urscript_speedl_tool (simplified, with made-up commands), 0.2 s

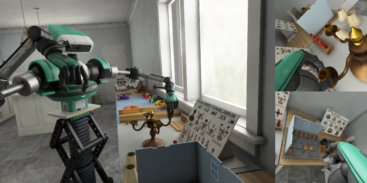R -226 75 610, -1 100 1, 93 1 -38, 40, tips 15 9 117, 15 85 118, 6 43 74, -10 40 66, -22 39 59. L 190 341 1138, 0 100 0, 6 0 100, 17, tips 28 -32 123, 23 -68 126, 5 -60 124, -10 -42 56, -22 -42 51. Base. Camera 538, -1 16 99, 100 8 0

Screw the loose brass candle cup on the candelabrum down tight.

right: speedl(in_tool([0.000, 0.000, 0.000, 0.00, 0.00, 0.00]), a=5)
right: rq_move(147)
right: set_thumb([0.000, 0.000, 0.000])
right: set_index([0.000, 0.000, 0.000])
right: set_middle([0.000, 0.000, 0.000])
right: set_ring([0.000, 0.000, 0.000])
right: set_little([0.000, 0.000, 0.000])
left: speedl(in_tool([0.000, 0.003, 0.003, 0.00, -0.04, -0.11]), a=5)
left: rq_move(249)
left: set_thumb([0.033, 0.095, 0.038])
left: set_index([0.009, -0.072, 0.026])
left: set_middle([0.000, -0.030, 0.014])
left: set_ring([0.000, 0.000, 0.000])
left: set_little([-0.002, 0.002, 0.005])
set_base([0.000, 0.000, 0.00])
